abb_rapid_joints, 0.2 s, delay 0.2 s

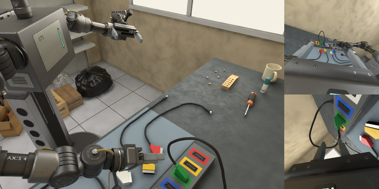R joints 87 70 -120 101 13 -9 20, 648 -407 142, 87 36 -33, -44 27 -86, 39. L joints 50 45 -30 137 -43 -13 -71, 475 82 352, 42 -90 -7, -85 -43 30, 110. Torso joints 701. Camera 668 -767 690, -13 78 -61, 99 14 -4
T_ROB_R: MoveAbsJ [87.1,69.6,-119.7,101.2,12.9,-9.5,20.3], vmax, fine, tool0;
T_ROB_R: g_MoveTo 39.1;
T_ROB_L: MoveAbsJ [50.2,44.8,-30.4,137.0,-43.1,-12.6,-71.3], vmax, fine, tool0;
T_ROB_L: g_MoveTo 110.0;
Set_torso [701.3];

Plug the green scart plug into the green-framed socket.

T_ROB_R: MoveAbsJ [91.3,71.5,-120.6,103.6,9.8,-9.5,21.2], vmax, fine, tool0;
T_ROB_L: MoveAbsJ [50.9,44.8,-30.5,137.1,-43.4,-12.6,-70.5], vmax, fine, tool0;
Set_torso [697.8];
